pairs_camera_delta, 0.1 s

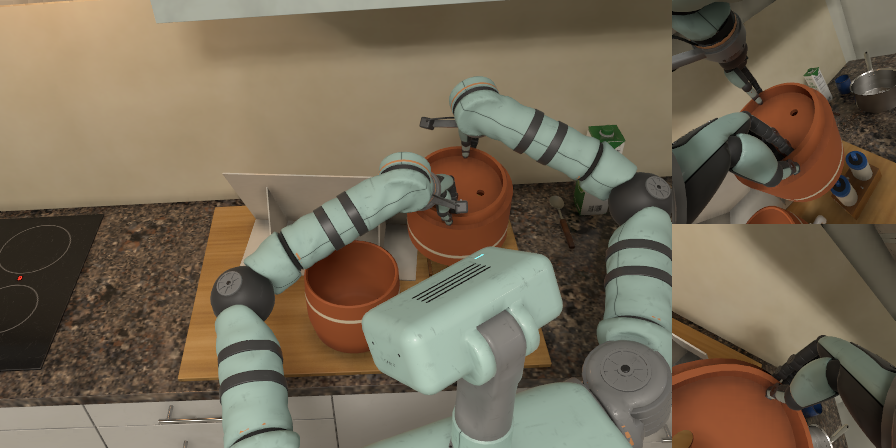R 244 -139 1231, 3 66 75, 31 -72 62, 3, tips 14 29 105, 19 44 106, 4 46 102. L 196 -13 1142, 31 67 67, -30 74 -60, 3, tips 12 -31 104, 18 -47 105, 2 -47 105. Base. Camera 1127, -7 -75 -66

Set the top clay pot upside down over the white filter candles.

R: position x=+10 y=+26 z=+18 rotation rx=-6.9 ry=+0.1 rz=+2.6 grip=-3 thumb thumb_x=+8 thumb_y=+40 thumb_z=-25 index index_x=-4 index_y=-23 index_z=-12 middle middle_x=+0 middle_y=-4 middle_z=-2 | L: position x=+3 y=+14 z=+3 rotation rx=-6.6 ry=-0.3 rz=+2.6 grip=-3 thumb thumb_x=+6 thumb_y=-34 thumb_z=-21 index index_x=-2 index_y=+24 index_z=-14 middle middle_x=+3 middle_y=+14 middle_z=-8 | base forward=+0 left=+0 turn_left=+0.0
